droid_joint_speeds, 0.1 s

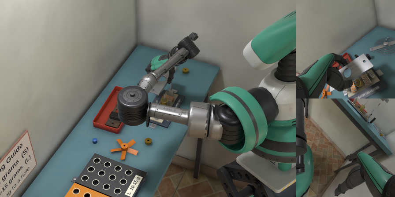R joints -41 43 3 136 43 -45 -24, 262 -200 693, 0 0 -100, 70 71 0, 96, tips 15 -12 123, 21 106 124, 4 106 125, -12 107 122, -28 104 102. L joints 99 47 -88 121 54 -100 101, 494 144 947, 1 0 -100, -87 -50 -1, 48, tips 14 -15 125, 24 -78 125, 7 -78 125, -10 -43 56, -22 -42 51. Torso joints 216. Base. Camera -554 938 2123, 59 -41 -70, -57 -82 0

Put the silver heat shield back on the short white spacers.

[-0.01, 0.00, 0.02, 0.02, 0.00, 0.00, 0.00, 0.00, 0.000, 0.000, 0.000, 0.000, 0.000, 0.000, 0.000, 0.000, 0.000, 0.000, 0.000, 0.000, 0.000, 0.000, 0.000, -0.06, 0.09, -0.06, 0.25, -0.06, -0.04, 0.16, 0.65, 0.000, 0.000, 0.000, 0.000, 0.000, 0.000, 0.000, 0.000, 0.000, 0.000, 0.000, 0.000, 0.000, 0.000, 0.000, -0.005, 0.000, 0.000, 0.00]
